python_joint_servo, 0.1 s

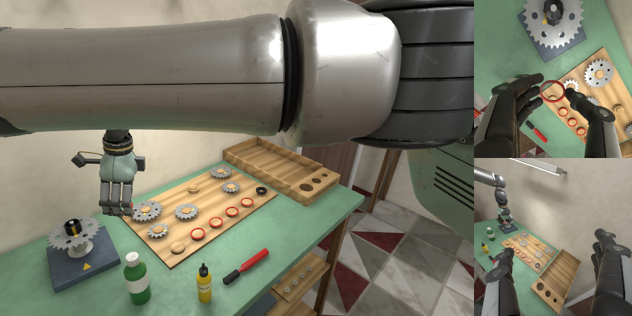R joints 40 52 -4 133 -66 1 164, 512 -112 537, 51 81 -28, 85 -43 31, 126, tips 0 -75 145, 23 74 147, 0 74 147, -23 74 147. L joints 80 76 -90 91 -81 -8 -87, 465 540 176, 1 10 -100, 98 -22 -1, 38, tips 0 28 145, 23 -24 146, 0 -28 147, -23 -23 146. Torso joints 860. Base. Camera -116 427 603, 84 -24 -49, -27 -96 2
right.servo_j([0.698, 0.900, -0.069, 2.326, -1.150, 0.025, 2.866])
right.gripper.move(0.126)
right.move_thumb(0.000, -0.075, 0.145)
right.move_index(0.023, 0.074, 0.147)
right.move_middle(0.000, 0.074, 0.147)
right.move_ring(-0.023, 0.074, 0.147)
left.servo_j([1.396, 1.319, -1.566, 1.588, -1.415, -0.145, -1.522])
left.gripper.move(0.038)
left.move_thumb(0.000, 0.028, 0.145)
left.move_index(0.023, -0.024, 0.146)
left.move_middle(0.000, -0.028, 0.147)
left.move_ring(-0.023, -0.023, 0.146)
torso.move(0.860)
base.move(0.000, 0.000, 0.000)

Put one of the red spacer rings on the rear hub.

left.servo_j([1.406, 1.337, -1.566, 1.517, -1.396, -0.154, -1.769])
left.gripper.move(0.023)
left.move_thumb(0.000, 0.024, 0.144)
left.move_middle(0.000, -0.022, 0.146)
left.move_ring(-0.023, -0.024, 0.147)
